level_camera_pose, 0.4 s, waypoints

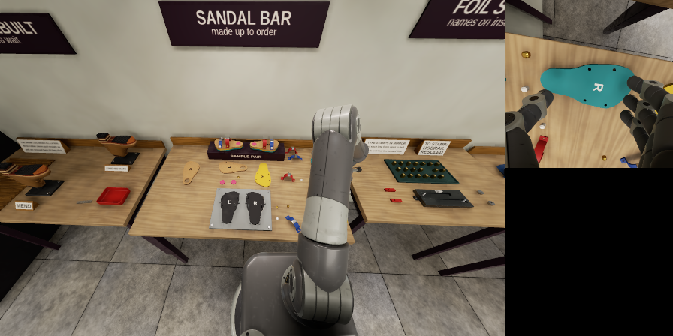R 453 797 540, 0 100 0, 7 0 -100, 108, tips 0 -67 176, 30 65 178, 0 65 178, -30 64 178. Base. Camera 1700, 0 76 65, 100 0 0
R613699385500600500507500400108t500500500i500500500m500500500r500500500 B500500500

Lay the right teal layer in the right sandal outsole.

R614700385500600500506500400109
